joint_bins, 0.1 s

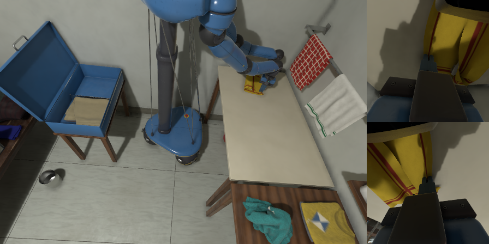R joints -28 43 40 0 -83 -44, 599 55 293, 0 0 -100, 95 -31 0, 2. L joints -3 38 50 0 -88 -105, 645 182 293, 0 0 -100, -95 32 0, 2. Torso joints 666. Base. Camera -56 -966 1215, 6 58 -81, 99 3 10

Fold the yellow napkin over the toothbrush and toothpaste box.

128 127 130 128 127 128 11 128 128 128 128 128 128 11 128 128 128 128
